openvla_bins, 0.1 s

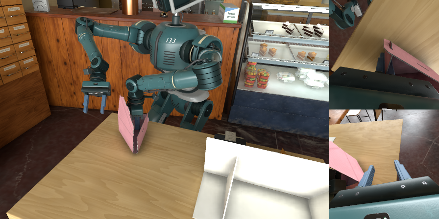R -286 2 909, -1 94 -34, -100 -2 -3, 56. L -122 75 993, -4 85 53, 18 53 -83, 1. Base. Camera 602, 4 -86 -51

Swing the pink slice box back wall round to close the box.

128 128 128 128 128 128 131 129 128 133 128 140 135 10 128 128 128
